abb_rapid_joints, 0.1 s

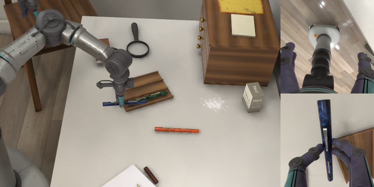R joints 99 -14 -73 90 -98 74 52, 348 -350 59, 2 -2 -100, 57 82 0, 8, tips 0 -9 95, 8 11 96, -8 10 96. L joints 123 9 84 93 123 88 -8, 276 -19 218, 0 0 -100, 0 -100 0, 83, tips 0 50 96, 8 -49 97, -8 -49 97. Torso joints 212. Camera -294 -1083 1156, 48 48 -73, 73 -68 3
T_ROB_R: MoveAbsJ [99.2,-14.3,-72.5,89.8,-98.3,73.7,51.5], vmax, fine, tool0;
T_ROB_R: g_MoveTo 8.2;
T_ROB_R: Set_thumb [0.0,-9.5,95.5];
T_ROB_R: Set_index [7.6,10.5,96.3];
T_ROB_R: Set_middle [-7.6,9.5,96.3];
T_ROB_L: MoveAbsJ [123.4,9.2,83.8,93.4,122.8,88.0,-8.1], vmax, fine, tool0;
T_ROB_L: g_MoveTo 83.2;
T_ROB_L: Set_thumb [0.0,50.0,96.0];
T_ROB_L: Set_index [7.6,-49.3,96.7];
T_ROB_L: Set_middle [-7.6,-49.3,96.7];
Set_torso [211.7];

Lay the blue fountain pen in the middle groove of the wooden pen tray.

T_ROB_R: MoveAbsJ [97.3,-11.2,-72.9,72.3,-100.9,76.1,59.7], vmax, fine, tool0;
T_ROB_R: g_MoveTo 0.0;
T_ROB_R: Set_thumb [0.0,1.4,90.4];
T_ROB_R: Set_index [7.6,2.5,93.2];
T_ROB_R: Set_middle [-7.6,1.9,93.0];
